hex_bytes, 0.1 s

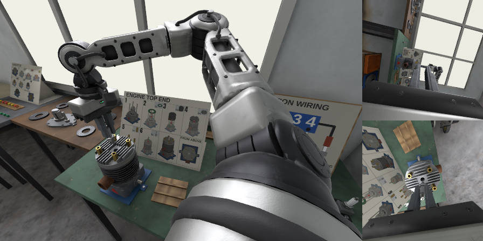R -220 265 327, 0 100 0, -43 0 -90, 12. L -516 306 -104, 16 0 99, 0 -100 0, 13. Base. Head -60 34. Camera 526, 0 57 82, 100 0 0

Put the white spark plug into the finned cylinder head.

802801811800800800EC8800800800800800800E28800800800800800
